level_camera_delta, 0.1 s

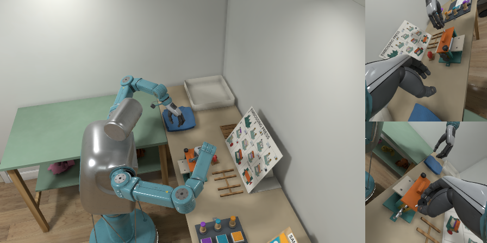R 51 1275 1147, -1 100 0, -20 0 98, 19, tips 15 30 124, 24 64 125, 7 63 125. L -78 1244 1441, 0 100 0, -88 0 47, 35, tips 15 -22 125, 24 -72 125, 6 -72 125. Base. Camera 1423, -2 65 76, 100 3 0

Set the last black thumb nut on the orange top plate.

R502509503500500500485t501512497i499494498m500494498 L500500500t501501500i500500500m500500499 B500500500
